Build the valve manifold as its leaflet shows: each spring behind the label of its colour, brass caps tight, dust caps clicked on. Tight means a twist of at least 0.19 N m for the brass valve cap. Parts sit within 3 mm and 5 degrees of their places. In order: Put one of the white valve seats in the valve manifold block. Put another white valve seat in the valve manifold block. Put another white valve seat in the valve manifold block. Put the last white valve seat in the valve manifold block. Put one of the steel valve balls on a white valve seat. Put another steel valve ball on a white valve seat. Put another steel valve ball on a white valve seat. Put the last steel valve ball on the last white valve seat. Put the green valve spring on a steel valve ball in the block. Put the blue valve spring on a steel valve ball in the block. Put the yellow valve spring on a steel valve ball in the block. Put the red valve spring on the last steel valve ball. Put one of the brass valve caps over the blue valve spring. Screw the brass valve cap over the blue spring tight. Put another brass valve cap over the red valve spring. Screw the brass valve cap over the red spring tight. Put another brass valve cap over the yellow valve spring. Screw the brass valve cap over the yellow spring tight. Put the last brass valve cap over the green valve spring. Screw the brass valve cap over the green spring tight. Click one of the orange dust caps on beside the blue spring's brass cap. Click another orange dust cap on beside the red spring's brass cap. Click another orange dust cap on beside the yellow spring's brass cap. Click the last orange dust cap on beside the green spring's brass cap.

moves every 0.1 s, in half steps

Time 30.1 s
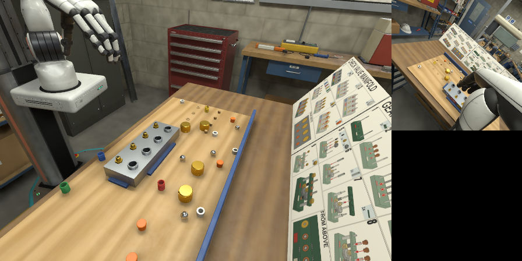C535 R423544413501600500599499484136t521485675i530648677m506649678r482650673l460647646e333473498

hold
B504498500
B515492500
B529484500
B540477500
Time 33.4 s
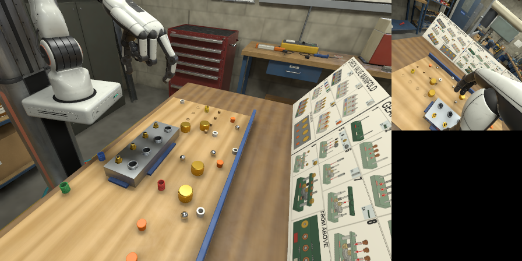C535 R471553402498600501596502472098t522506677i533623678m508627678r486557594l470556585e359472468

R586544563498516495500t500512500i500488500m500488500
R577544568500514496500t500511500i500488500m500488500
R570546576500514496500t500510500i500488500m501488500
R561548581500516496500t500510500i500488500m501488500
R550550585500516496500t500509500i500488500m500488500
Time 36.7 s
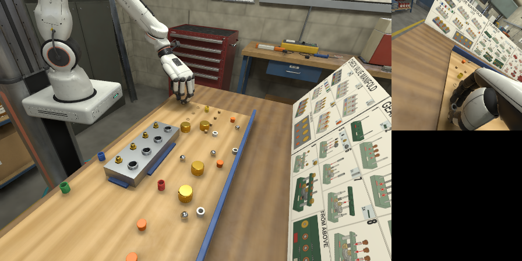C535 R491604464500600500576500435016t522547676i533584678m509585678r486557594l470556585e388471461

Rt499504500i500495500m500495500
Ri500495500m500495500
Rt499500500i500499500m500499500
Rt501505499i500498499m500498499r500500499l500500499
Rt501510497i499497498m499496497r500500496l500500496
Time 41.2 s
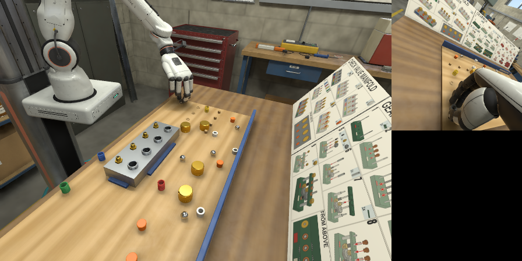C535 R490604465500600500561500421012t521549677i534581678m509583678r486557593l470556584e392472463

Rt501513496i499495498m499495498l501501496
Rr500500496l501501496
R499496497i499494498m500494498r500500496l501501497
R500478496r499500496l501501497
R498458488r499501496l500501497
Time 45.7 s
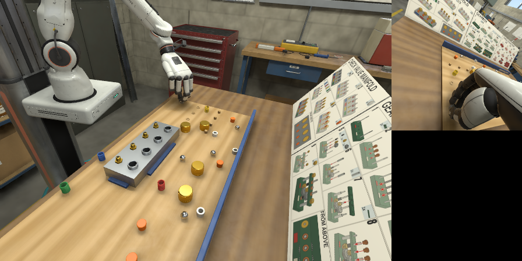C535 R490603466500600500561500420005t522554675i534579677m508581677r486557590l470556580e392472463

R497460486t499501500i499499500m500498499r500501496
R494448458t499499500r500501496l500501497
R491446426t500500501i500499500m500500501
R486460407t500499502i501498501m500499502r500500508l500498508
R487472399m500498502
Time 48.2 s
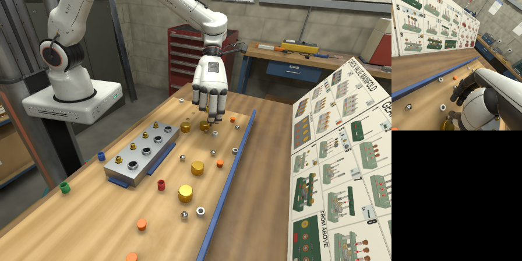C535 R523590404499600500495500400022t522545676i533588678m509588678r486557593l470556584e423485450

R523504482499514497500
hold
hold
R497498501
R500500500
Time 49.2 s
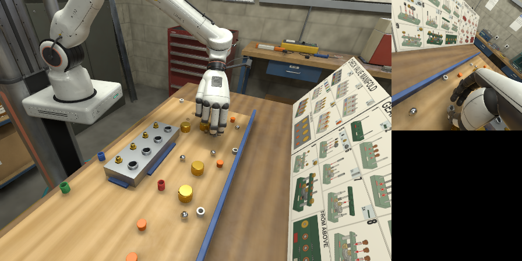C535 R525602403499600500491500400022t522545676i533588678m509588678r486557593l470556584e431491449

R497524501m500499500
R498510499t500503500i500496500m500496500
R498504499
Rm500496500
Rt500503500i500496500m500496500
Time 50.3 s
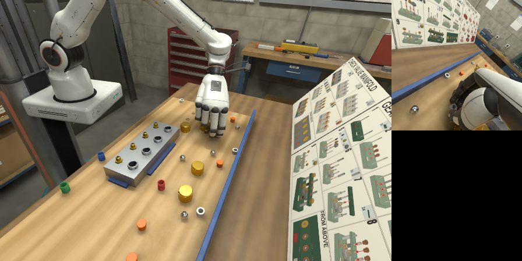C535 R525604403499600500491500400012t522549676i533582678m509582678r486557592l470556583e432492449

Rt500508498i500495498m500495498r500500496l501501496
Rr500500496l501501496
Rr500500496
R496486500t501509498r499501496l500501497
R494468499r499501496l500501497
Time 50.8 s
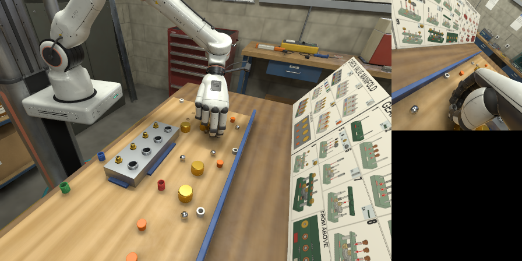C535 R525604403499600500491500400010t522549676i534581677m509581678r486557586l470557577e432492449

R476452496r500501496l500501497
R449446491t501509497r500501496l500501497
R426452485t501510497
R413466484t501511497i499495499m499495498r499502498l500501498
R405478483
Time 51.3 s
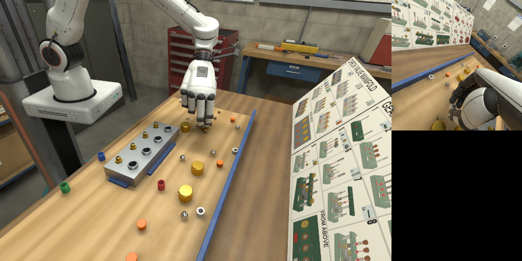C535 R510592400500600500492500400010t522550676i534581678m509581678r486558580l469559573e417481449

R403484482t501512497i498494499m500494498r499502499
R403490482i498493498r500502499
R407494484
R421496486
R443498491
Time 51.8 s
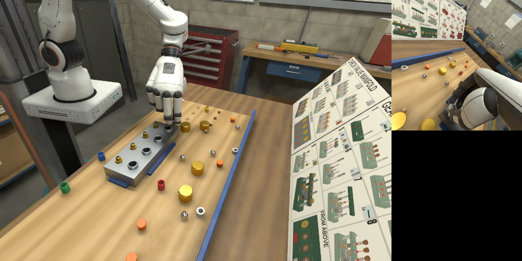C535 R488590396500600500492500400010t522550677i534581678m509580678r486561579l469559572e397473451

R467500495
hold
hold
R500498500
hold
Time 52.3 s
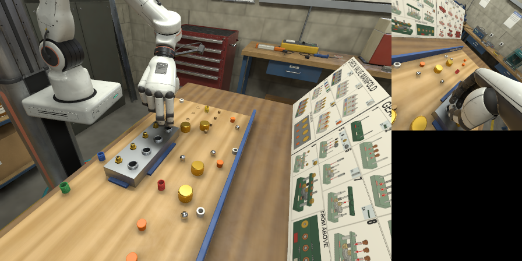C535 R482590395500600500491500400010t522550677i534581678m509580678r486561579l469559572e395472451

hold
hold
R499498502
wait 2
R498500499
R496506498
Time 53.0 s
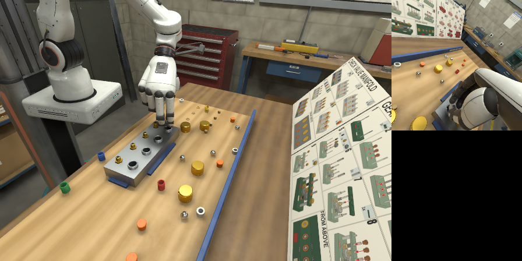C535 R482590395500600500491500400010t522550677i534581678m509580678r486561579l469559572e395472451

R496512498501500498500
R498514499
R498514499
hold
hold
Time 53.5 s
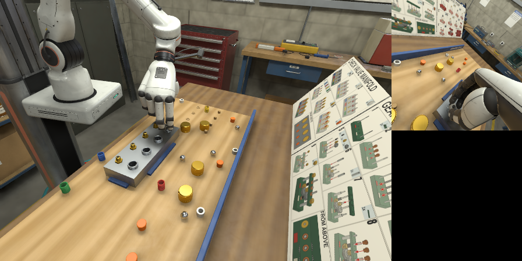C535 R482593395500600500491500400009t522550677i534581678m509580678r486561579l469559572e396473451

hold
hold
R500498500500498500500t500506498i499497499m500498499
R500500500500496500500t500501500i500499500m500499500
Rt500499500i500501500m500501500
Rt500498500i500502500m500502500
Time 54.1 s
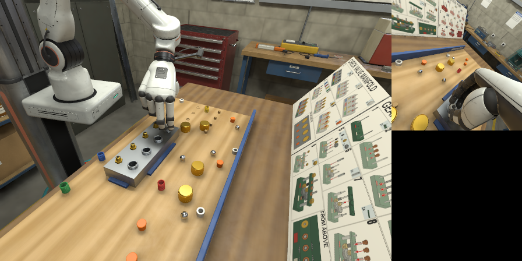C535 R482593395500600500493500400012t522548677i534582679m509581678r486561579l469559572e396473451

R497498501t500498500i500503500m500503500
R497496501t500498500i500503500m500503500
R499490513t500496500i500505500m500507500r500500504l501498504
R503484529t500497500r500498505l500498504
R507484560m500504500r500497510l501497508
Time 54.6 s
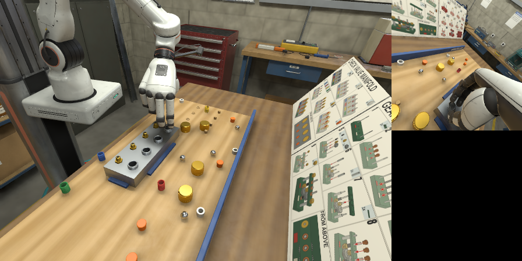C535 R483591398500600500493500400022t522544677i534588678m509588678r486560583l469558575e394472452

R510492583l500499505
R511498596r500500505
R510500598r500500503l500500502
R511500601r500500503l501500502
R512500599l501500502
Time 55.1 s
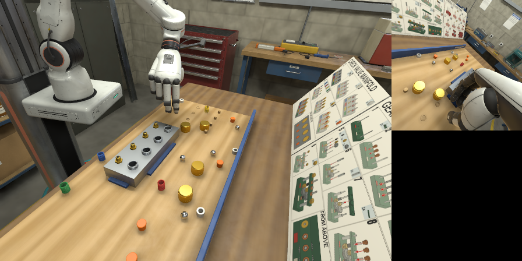C535 R485590423500600499493499400024t522544677i534589679m509589678r486558592l469556581e395472457

R511500601502502501500r500499502l501500502
R512500599
R512500599l500499502
R512500599
R509502595504500500500
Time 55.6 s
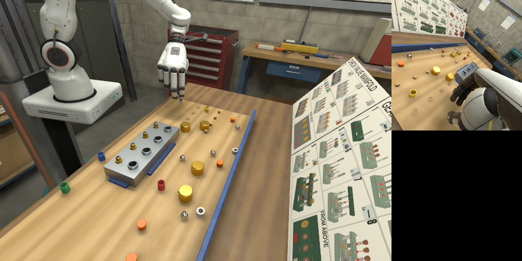C535 R489590450500600498492498400024t522544677i534589679m509589678r486557594l470555584e400474463

R510502592
R508500571
R505500548
R501500522
hold
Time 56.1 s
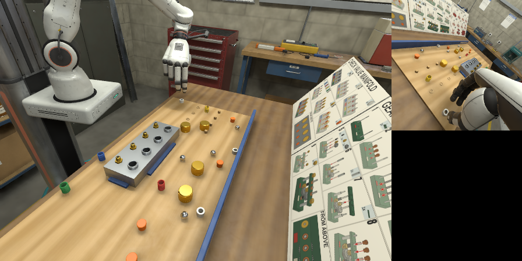C535 R490590467500600499492499400024t522544677i534589679m509589678r486557594l469555584e404476469

R498498499
hold
R498502499
R497522497
R498542495
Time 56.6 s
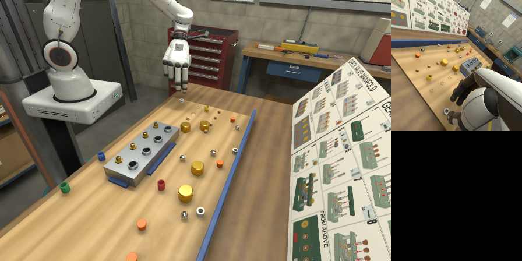C535 R491591467500600500492500400024t522544677i534589679m509589678r486557594l469555584e405476469

R498552495
R499550497
R498536499
R498522499t500504500i500495500m500497500
R498510499t500506500i500493500m500495500
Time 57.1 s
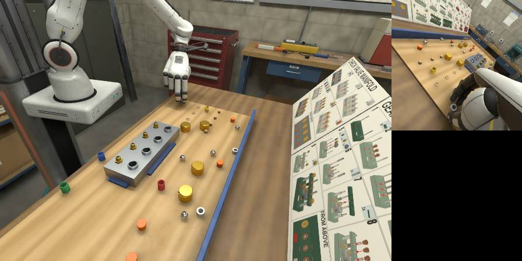C535 R491604467500600500492500400022t522545677i534588679m509588678r486557594l469555584e410479471

Ri500493499m500495500
Rt499505500i500493499m500495500
Rt499500500i500494500m500499500
Rt500503499i499499500
Rt501509497i499499499m499497498r500501498l501500498
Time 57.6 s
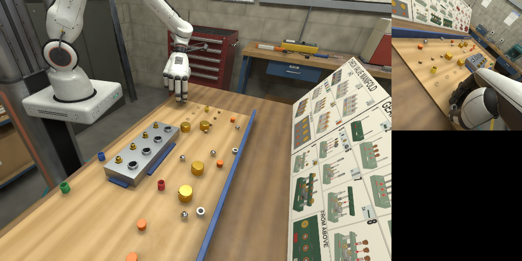C535 R491604467500600500492500400012t521548677i534579679m509584678r486557594l469555584e410479471

Rt502513496i499498498m499495498r500500496l501501496
Rt501509497m500496498r500500496
R497496497t501508498i499495498m500495498r500500496l501501496
R496476494r500500496l501501497
R496454483t500508498r500500496l501501497
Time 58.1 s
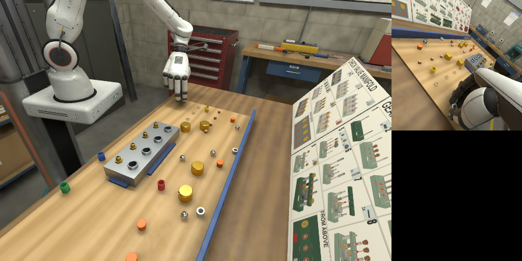C535 R490602466500600500492500400010t522551676i534580678m509583678r486557588l470557579e409478470

R492442453t500509498r499501496l500501497
R486446422t500511497i499495499m500494498r499501496l500501497
R481460403r500501496l500501497
R480474395t501512496i498494498r500501496l500501497
R479484393
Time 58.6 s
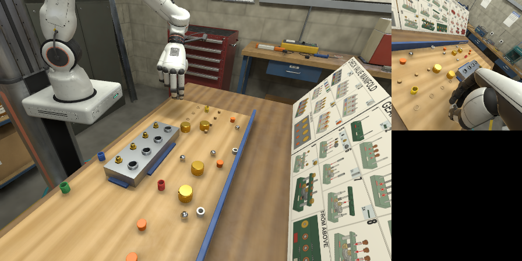C535 R488591449500600501492501400010t522551677i534580678m509583678r486558582l470558574e398473462

R480490391r499502498l500501498
R480496391t500511497i499494498
R479498388497502501500
R480498389r500502499
R480500391
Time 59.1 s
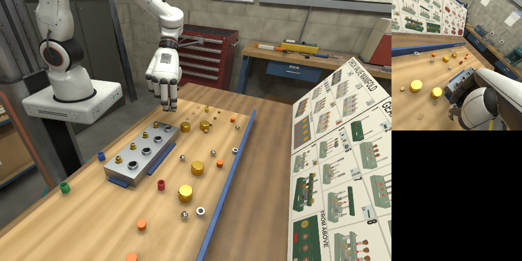C535 R483589417500600502491502400009t522551677i534580678m509583678r486560580l469560572e392472455

R480500391
R480500391
R481500394
R481500398
R485500419
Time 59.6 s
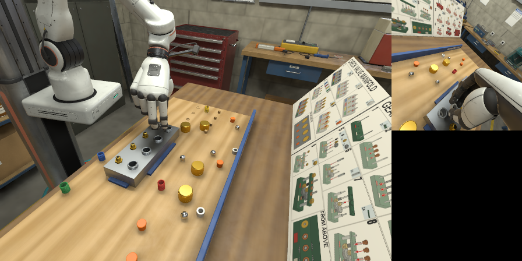C535 R478590388500600502491502400009t522551677i534580678m509583678r486561579l469560572e392472450

R488500442
R495498472
R500498491
hold
hold
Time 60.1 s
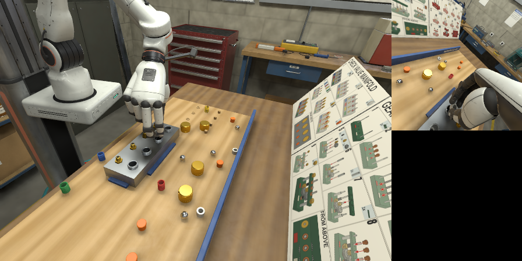C535 R477589380500600500491500400009t522551677i534580678m509583678r486561579l469560572e393472448

hold
hold
hold
R497500501
hold
R500500500
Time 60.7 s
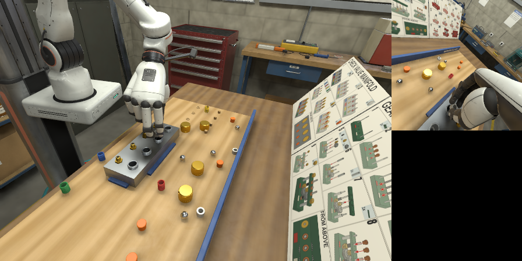C535 R476590380500600500491500400009t522551677i534580678m509583678r486561579l469560572e393472448

hold
hold
R499506502
R499512502
R500516500
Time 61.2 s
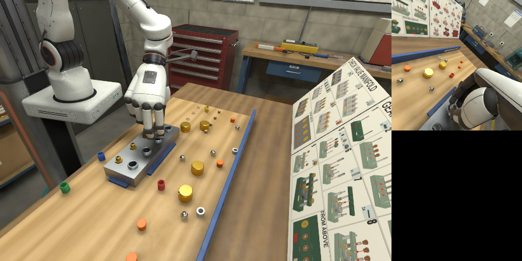C535 R477592380500600500491500400009t522551677i534580678m509583678r486561579l469560572e394472448

R500514500
hold
hold
hold
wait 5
R498500499500496500500t500506498i499497499m500496498
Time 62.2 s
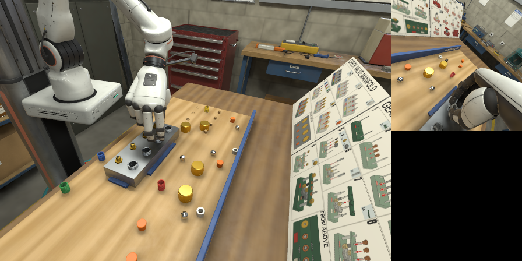C535 R477593380500600500491500400009t522551677i534580678m509583678r486561579l469560572e395473448

Rt500501500i500499500m500499500
R498500499500498500500t500499500i500501500m500501500
Rt500499500i500502500m500502500
Rt500499499i500503499m500503500
R501498498t500498500i500503500m500504501
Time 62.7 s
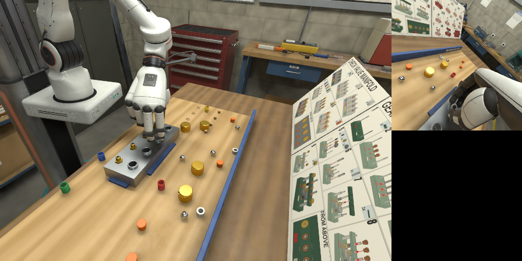C535 R477593380500600500493500400013t522548677i534582678m509584677r486561579l469560572e395473448

R507490488t500495500i500506500m500506501r500499502l500499502
R515482471500502500500t500496500r500497509l501497508
R531484444500506500500i500504500m500501500r500499507l501498505
R546492420500510500500r500499504l501496505
R552500409500510500500r500497505l501498504
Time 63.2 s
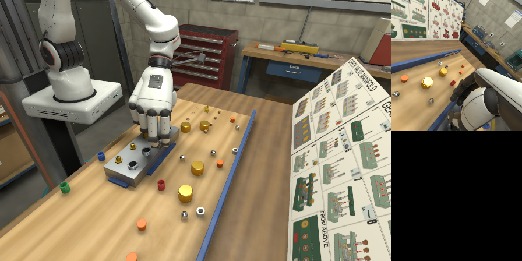C535 R484590369500600500489500401024t522544676i534588678m509589678r486559587l469556578e402476442

R551500407498510499500r500497505l501498504
R550498409498510499500r500499506
R550496409498512499500r500500502l500500502
R553498407496512498500r500501502l500501502
R553498407496510498500
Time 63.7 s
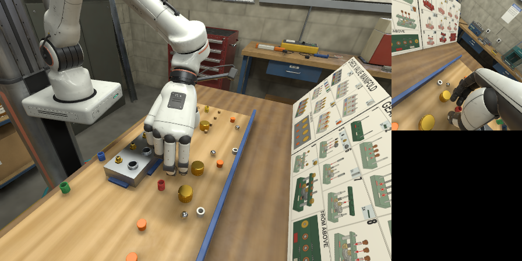C535 R498590344499600501479501402023t522544676i534589678m509589678r486556593l470555583e419488428

R550498409497510497500
R548498414497510497500
R536498433496508498500
R524498456
R512496477496502498500
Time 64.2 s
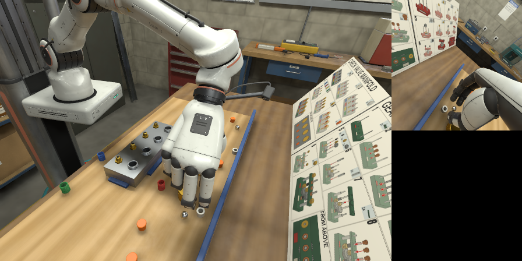C535 R510591324499600501472501404024t522544676i534589678m509589678r486557594l470555584e432506415

hold
hold
hold
hold
hold
R501496503
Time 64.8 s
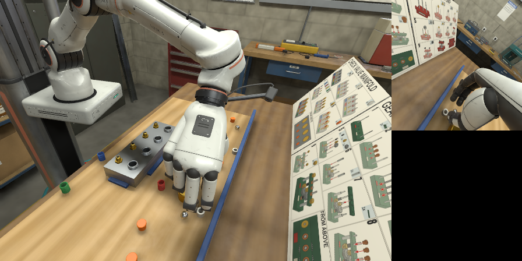C535 R510590323500600500471500404024t522544676i534589678m509589678r486557594l470555584e432507415

hold
hold
hold
R497520503500498500500
R497542503500496500500
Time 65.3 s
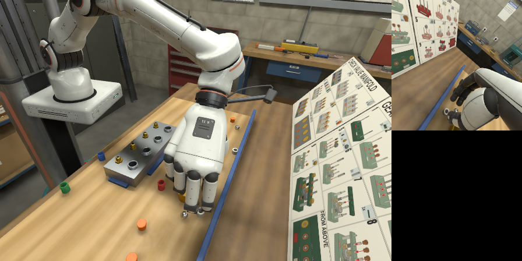C535 R510593323499600500472500404024t522544676i534589678m509589678r486557594l470555584e432507415

R497554503
R499550502
R499536502
R499524502t500502500i500498500m500497500
R497508501t500505500i500496500m500494500
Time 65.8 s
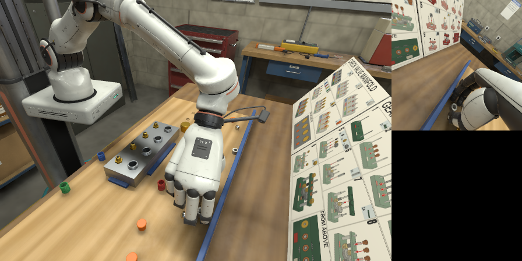C535 R511604323499600500473500404021t522545676i534588678m509587678r486557594l470555584e434510414

R497502501i500496500
Rt499504500i500495500m500494499
Rt499504500i500495500m500494499
Rt500499500i500495500m500499500
Rt500501500i499500500m500499500
